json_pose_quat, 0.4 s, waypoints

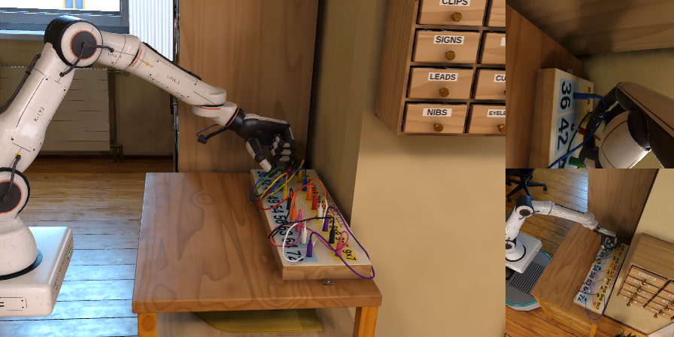R 741 280 842, 47 -54 -69, 76 65 1, 0, tips 25 55 154, 28 79 157, 9 64 89, -14 61 80, -31 60 72. Base. Camera 454 -1250 1438, 12 93 -35, 99 -11 5
{"arm": {"position": [0.741, 0.280, 0.842], "rotation": [0.356, 0.387, 0.835, -0.161], "gripper": 0.000, "thumb": [0.025, 0.055, 0.154], "index": [0.028, 0.079, 0.157], "middle": [0.009, 0.064, 0.089], "ring": [-0.014, 0.061, 0.080], "little": [-0.031, 0.060, 0.072]}, "base": [0.000, 0.000, 0.000]}

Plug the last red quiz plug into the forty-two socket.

{"arm": {"position": [0.735, 0.286, 0.840], "thumb": [0.026, 0.066, 0.148], "index": [0.029, 0.066, 0.149], "ring": [-0.014, 0.061, 0.079], "little": [-0.030, 0.059, 0.073]}}
